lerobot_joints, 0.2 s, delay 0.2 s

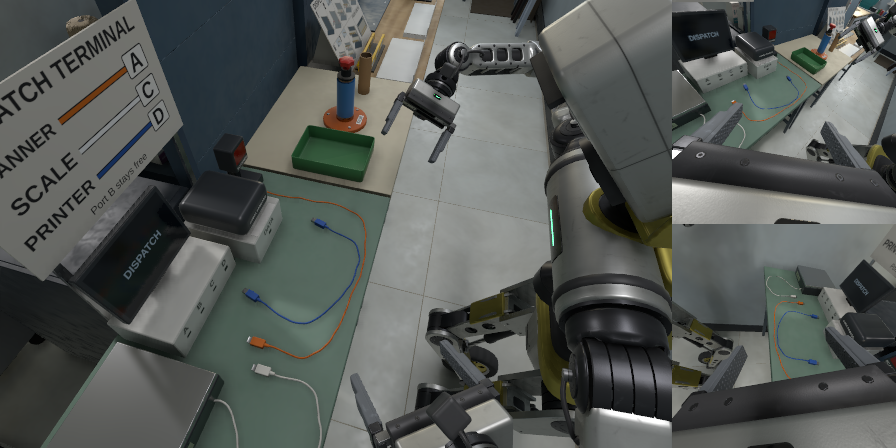R joints 55 92 -47 123 -37 55 -86, 362 -211 266, 22 84 -49, 91 0 42, 110. L joints -18 60 65 135 -58 83 -16, 294 276 316, 51 -70 -49, -80 -59 1, 110. Torso joints 373. Base. Camera 335 437 778, 18 -60 -78, -96 -29 0
{"right_j1.pos": 54.9, "right_j2.pos": 92.1, "right_j3.pos": -46.8, "right_j4.pos": 123.0, "right_j5.pos": -37.1, "right_j6.pos": 54.5, "right_j7.pos": -85.5, "right_grip.pos": 100, "left_j1.pos": -18.0, "left_j2.pos": 59.8, "left_j3.pos": 64.6, "left_j4.pos": 135.3, "left_j5.pos": -58.2, "left_j6.pos": 83.1, "left_j7.pos": -15.8, "left_grip.pos": 100, "t1.pos": 372.8, "forward.pos": 0.0, "left.pos": 0.0, "turn_left.pos": 0.0}

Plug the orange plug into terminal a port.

{"right_j1.pos": 54.9, "right_j2.pos": 92.6, "right_j3.pos": -46.8, "right_j4.pos": 123.4, "right_j5.pos": -36.7, "right_j6.pos": 54.4, "right_j7.pos": -85.9, "right_grip.pos": 100, "left_j1.pos": -18.0, "left_j2.pos": 59.5, "left_j3.pos": 65.1, "left_j4.pos": 135.5, "left_j5.pos": -58.0, "left_j6.pos": 83.5, "left_j7.pos": -15.7, "left_grip.pos": 100, "t1.pos": 372.8, "forward.pos": 57.2, "left.pos": 0.0, "turn_left.pos": 0.0}
